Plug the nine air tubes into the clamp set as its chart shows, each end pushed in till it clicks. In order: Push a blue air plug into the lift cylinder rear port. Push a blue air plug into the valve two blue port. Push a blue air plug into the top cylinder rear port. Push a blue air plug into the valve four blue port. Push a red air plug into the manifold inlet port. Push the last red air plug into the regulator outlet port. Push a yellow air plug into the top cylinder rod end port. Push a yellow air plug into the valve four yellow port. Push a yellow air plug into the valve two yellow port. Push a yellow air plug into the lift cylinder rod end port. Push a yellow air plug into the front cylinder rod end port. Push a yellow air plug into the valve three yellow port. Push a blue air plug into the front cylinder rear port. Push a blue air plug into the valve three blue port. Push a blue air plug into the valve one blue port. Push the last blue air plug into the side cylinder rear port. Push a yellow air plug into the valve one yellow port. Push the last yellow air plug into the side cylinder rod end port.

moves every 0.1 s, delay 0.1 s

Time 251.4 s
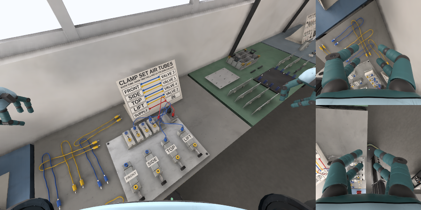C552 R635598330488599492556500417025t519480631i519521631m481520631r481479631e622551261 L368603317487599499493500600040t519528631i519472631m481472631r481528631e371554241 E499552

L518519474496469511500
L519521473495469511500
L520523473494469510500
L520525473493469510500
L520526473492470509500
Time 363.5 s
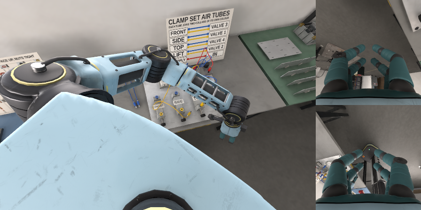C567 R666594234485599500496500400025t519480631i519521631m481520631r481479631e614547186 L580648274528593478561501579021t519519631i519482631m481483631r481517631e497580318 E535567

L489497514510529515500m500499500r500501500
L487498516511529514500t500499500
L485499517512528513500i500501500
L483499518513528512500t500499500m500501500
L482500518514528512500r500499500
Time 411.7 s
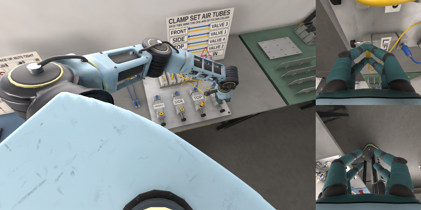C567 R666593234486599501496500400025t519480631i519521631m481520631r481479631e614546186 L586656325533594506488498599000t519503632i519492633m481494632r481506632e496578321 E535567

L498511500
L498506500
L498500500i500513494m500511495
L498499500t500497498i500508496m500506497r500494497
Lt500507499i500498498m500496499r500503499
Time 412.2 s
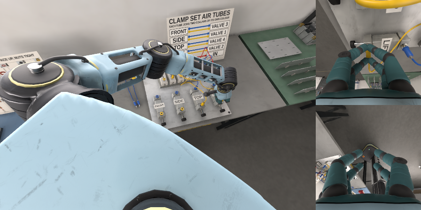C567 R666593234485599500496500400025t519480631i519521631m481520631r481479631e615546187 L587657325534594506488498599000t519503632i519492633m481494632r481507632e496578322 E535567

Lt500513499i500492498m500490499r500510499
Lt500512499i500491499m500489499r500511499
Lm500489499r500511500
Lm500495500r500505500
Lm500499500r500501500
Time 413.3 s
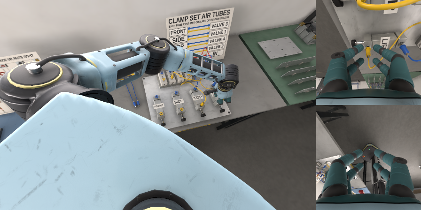C567 R666593234485599500496500400025t519480631i519521631m481520631r481479631e613546186 L583649324532595506488498599021t519518631i519481631m481481631r481519631e491574326 E535567

L441453521499512511500i500498500m500498500
L431461526499515513500
L426469529499516514500
L423474531499516515500
L422478531500515514500
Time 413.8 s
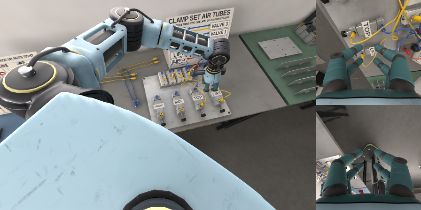C567 R666593234485599500496500400025t519480631i519521631m481520631r481479631e614546185 L557634335517599501507498600025t519521631i519480631m481479631r481520631e472564339 E535567

L421480532500514513500e448481512
L421482531501513512500e447480508
L420482532501512512500
L420484531502511511500
L420484532502511511500
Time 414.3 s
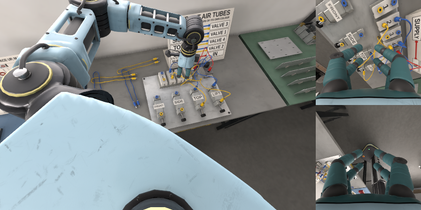C567 R666593233485599500496500400025t519480631i519521631m481520631r481479631e614546185 L525626349501600502526498597025t519521631i519479631m481479631r481520631e448557343 E535567

L420485531502511511500
L420486531502512511500
L420486531503512511500
L420487532504513512500
L419487532505514513500
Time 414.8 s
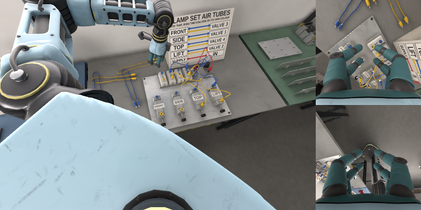C567 R666593233485599500496500400025t519480631i519521631m481520631r481479631e614546185 L496621361490599506540498592025t519521631i519479631m481479631r481520631e430553339 E535567

L420488531506515513500
L423488529508517514500
L429490527509518515500
L443492521510518515500
L458494515509516513500
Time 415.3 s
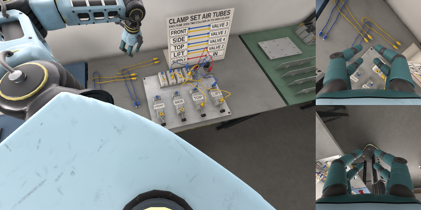C567 R666593234485599500496500400025t519480631i519521631m481520631r481479631e615546186 L463616375474594522562499578025t519521631i519479631m481479631r481520631e410552328 E535567

L474496509507513510500
L485498505506509507500
hold
L497499501502503502500
L498499500
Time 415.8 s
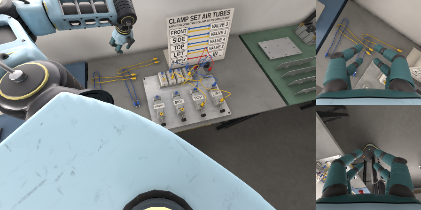C567 R666593234485599500496500400025t519480631i519521631m481520631r481479631e614546186 L456615378469589533572499570025t519521631i519479631m481479631r481520631e406552325 E535567

hold
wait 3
L499500499
L500501499
hold
hold
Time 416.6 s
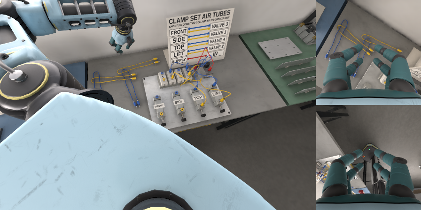C567 R666593234485599500496500400025t519480631i519521631m481520631r481479631e614546186 L456615378469589533572500569025t519521631i519479631m481479631r481520631e406552325 E535567

L499500499
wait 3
B501501501
B501502503
B502503505
B502504507
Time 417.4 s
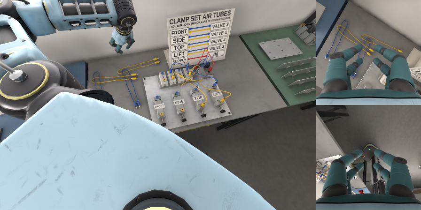C567 R666593234485599500496500400025t519480631i519521631m481520631r481479631e614546186 L456615378469589533572500569025t519521631i519479631m481479631r481520631e406552325 E535567

B503505508
B504505509
B505506510
B505507512
B505508513
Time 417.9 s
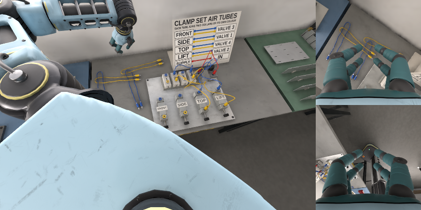C567 R666593234485599500496500400025t519480631i519521631m481520631r481479631e614546186 L456615378469589533572500569025t519521631i519479631m481479631r481520631e406552325 E535567

B505508514
B506509515
B506509515
B506509515
B506509515
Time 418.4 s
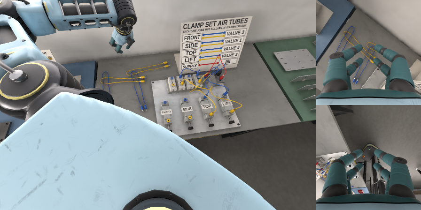C567 R666593234485599500496500400025t519480631i519521631m481520631r481479631e615546186 L456615378469589533572500569025t519521631i519479631m481479631r481520631e407552325 E535567

B507509516
B507509516
B506509515
B505509514
B505509514
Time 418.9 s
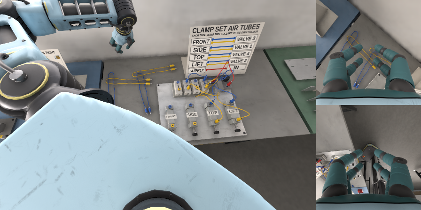C567 R666593234485599500496500400025t519480631i519521631m481520631r481479631e614546185 L456615378469589533572500569025t519521631i519479631m481479631r481520631e406552324 E535567

B505508513
B505507512
B505506511
B504505509
B503505508
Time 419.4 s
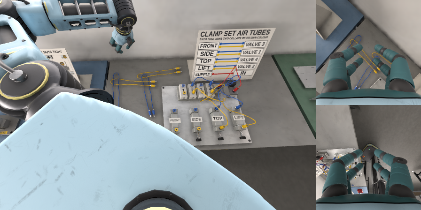C567 R666593234486599500496500400025t519480631i519521631m481520631r481479631e615546185 L456615378469589533572500569025t519521631i519479631m481479631r481520631e407552325 E535567

B502504506
B502503505
B502502503
hold
hold
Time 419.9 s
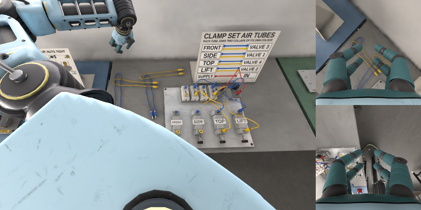C567 R666593234486599500496500400025t519480631i519521631m481520631r481479631e615546186 L456615378469589533572500569025t519521631i519479631m481479631r481520631e407552325 E535567

hold
hold
hold
hold
hold
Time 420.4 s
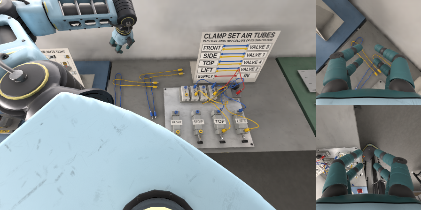C567 R666593234486599500496500400025t519480631i519521631m481520631r481479631e614546186 L456615378469589533572500569025t519521631i519479631m481479631r481520631e406552325 E535567

hold
hold
hold
hold
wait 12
R499503499e500504502 L499503499e501504501
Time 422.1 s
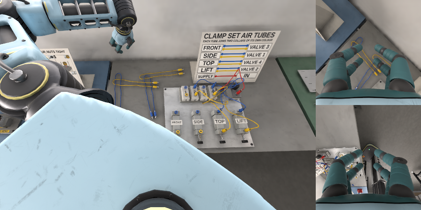C567 R666593234485599500496500400025t519480631i519521631m481520631r481479631e614546186 L456615378469589533572500569025t519521631i519479631m481479631r481520631e406552325 E535567

R499510499e500511502 L499511499e501511501
R499520499e500521502 L499521499e501521501
R499528499e500527501 L499528500e501528501
R499533500e500531501 L499533500e501531501
R499533500e500531501 L499533500e501531501
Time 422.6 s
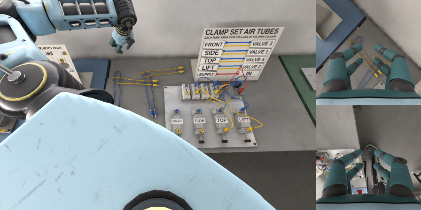C567 R666594234486599500496500400025t519480631i519521631m481520631r481479631e614545186 L456615378469589533572500569025t519521631i519479631m481479631r481520631e407551325 E535567

R499529499e500530501 L499529499e501530501
R499521499e500524501 L499521499e500525500
hold
hold
hold
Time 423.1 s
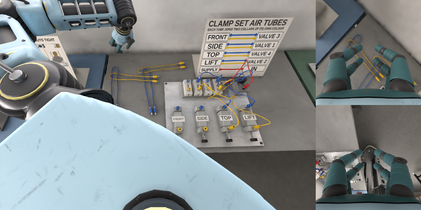C567 R666593234486599500496500400025t519480631i519521631m481520631r481479631e614546186 L456615378469589533572500569025t519521631i519479631m481479631r481520631e406552325 E535567

hold
E496499
E477494
E446485
E413476
E392470
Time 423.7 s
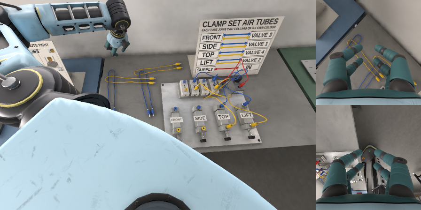C566 R666594246486599499504500400025t519480631i519521631m481520631r481479631e618546194 L446615375466589531567500574025t519521631i519479631m481479631r481520631e400552317 E531566

E392469
E412475
hold
hold
R499499498
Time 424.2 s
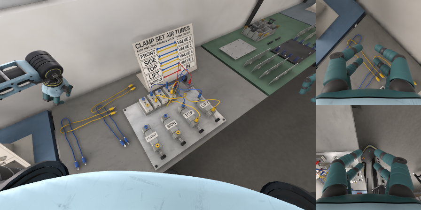C558 R642596321488599493550500413025t519480631i519521631m481520631r481479631e623548253 L387617332456589512525500597025t519521631i519479631m481479631r481520631e373555260 E503558

hold
hold
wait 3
L502502498500499499500
L505505496500496496500
L510511493500491491500
